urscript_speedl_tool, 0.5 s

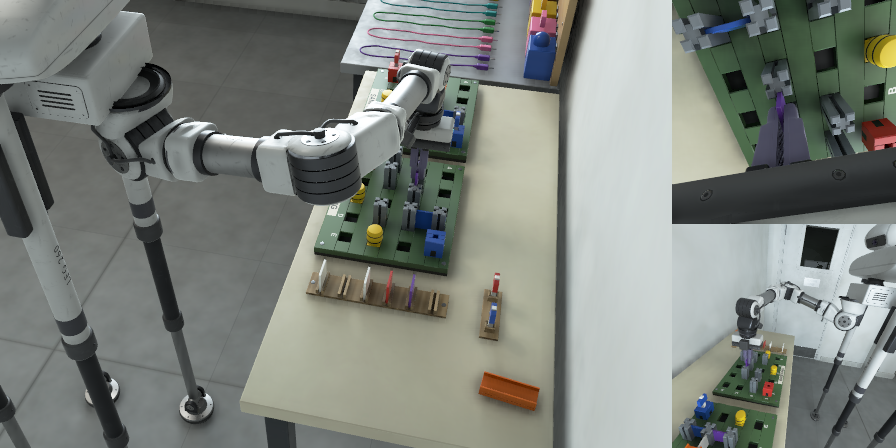R 158 897 1102, 0 100 0, -97 0 23, 3. Base. Camera 1807, 0 69 73, 100 0 0

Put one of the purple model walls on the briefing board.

speedl(in_tool([0.000, -0.001, 0.066, 0.00, 0.00, 0.00]), a=5)
rq_move(255)
set_base([0.000, 0.000, 0.000])
